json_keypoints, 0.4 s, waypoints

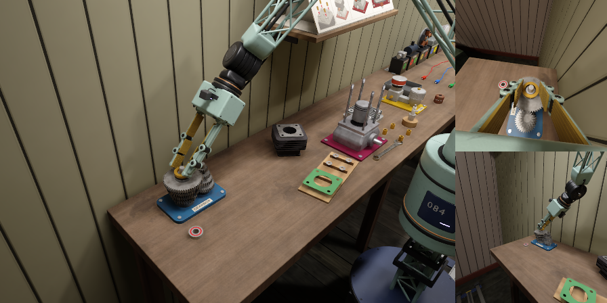R 788 -545 1071, 67 -1 -74, -1 -100 0, 46. Base. Camera 1248 126 1680, -56 -60 -57, -73 68 1
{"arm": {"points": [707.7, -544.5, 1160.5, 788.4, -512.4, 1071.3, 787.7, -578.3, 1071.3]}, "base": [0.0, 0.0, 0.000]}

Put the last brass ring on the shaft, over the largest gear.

{"arm": {"points": [708.3, -544.5, 1153.4, 788.7, -517.2, 1064.0, 788.0, -573.8, 1064.1]}}
